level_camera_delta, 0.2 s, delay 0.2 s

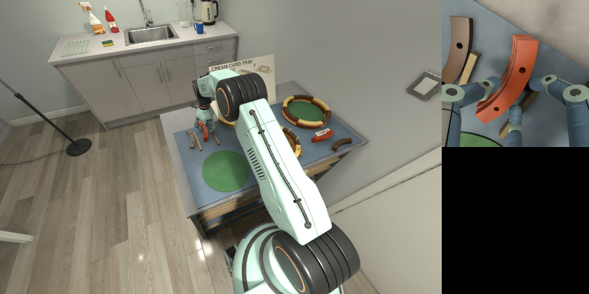R -82 646 620, -1 100 0, 93 1 37, 42, tips 0 -29 146, 25 14 147, -25 15 146. Base. Head -22 53. Camera 696, 0 80 60, 100 0 0

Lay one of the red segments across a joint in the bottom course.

R500500500500500500488t500507501i495498500m506497501 B500500500
